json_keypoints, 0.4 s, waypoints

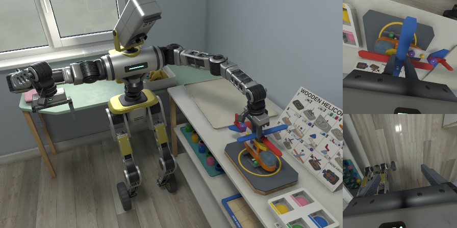R 330 -399 339, 0 0 -100, 0 -100 0, 110. L 614 357 199, 1 18 -98, -100 8 1, 25. Base. Camera 1280 -310 917, -76 32 -57, 41 91 -4
{"right": {"points": [330.2, -399.3, 459.3, 330.3, -334.2, 339.4, 330.2, -464.2, 339.3]}, "left": {"points": [613.0, 335.5, 316.8, 591.8, 358.6, 198.9, 636.4, 354.9, 198.6]}, "base": [0.0, 0.0, 0.000]}

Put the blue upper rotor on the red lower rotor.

{"right": {"points": [330.4, -399.0, 459.3, 330.5, -334.0, 339.3, 330.4, -464.0, 339.3]}, "left": {"points": [611.2, 336.6, 315.8, 602.6, 358.7, 197.8, 622.5, 357.0, 197.7]}}
